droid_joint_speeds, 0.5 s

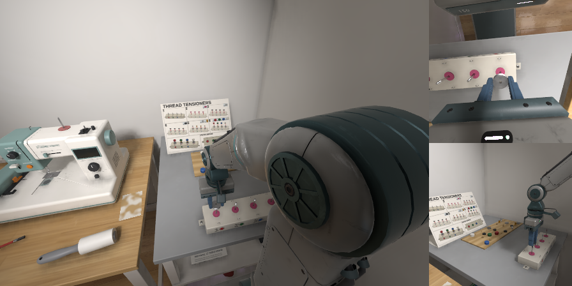R joints 1 -3 7 135 0 48 7, 363 32 107, 0 0 -100, 2 100 0, 32. Torso joints 444. Base. Camera 9 128 633, 79 -20 -57, -25 -97 0

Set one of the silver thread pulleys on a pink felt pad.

[0.00, 0.03, 0.00, 0.02, 0.00, -0.05, 0.00, 0.80, 0.000, 0.000, 0.000, 0.000]
